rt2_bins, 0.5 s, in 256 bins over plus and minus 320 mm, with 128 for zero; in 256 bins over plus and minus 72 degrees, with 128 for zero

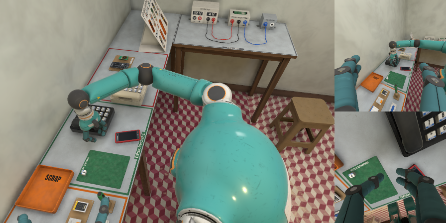R 540 -66 93, -4 -1 -100, -28 -96 2, 26, tips 0 -22 146, 12 21 147, -12 21 147. L 326 286 421, 57 -81 -17, -82 -55 -14, 126, tips 0 75 145, 12 -74 147, -12 -74 147. Base. Camera 103 334 879, 18 -61 -77, -96 -29 0

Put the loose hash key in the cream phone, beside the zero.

0 132 174 121 129 126 160 201 128 128 128 128 128 128 128 128 128 128 128 128 128 128 128 0 128 128 128 128 128 128 128 128 128 128 128 128
